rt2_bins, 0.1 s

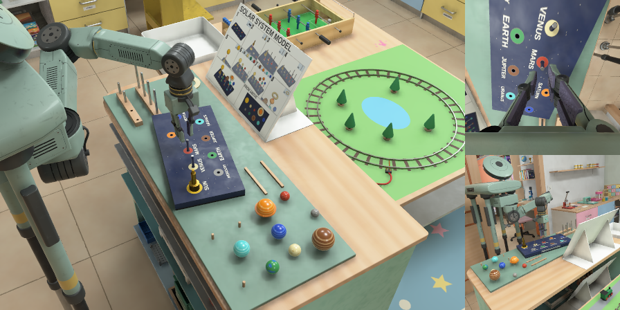R 582 -13 107, 0 0 -100, -98 18 0, 21. Base. Camera -17 -914 1029, 48 55 -69, 75 -66 0

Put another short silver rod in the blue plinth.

0 128 143 132 128 128 130 211 128 128 128
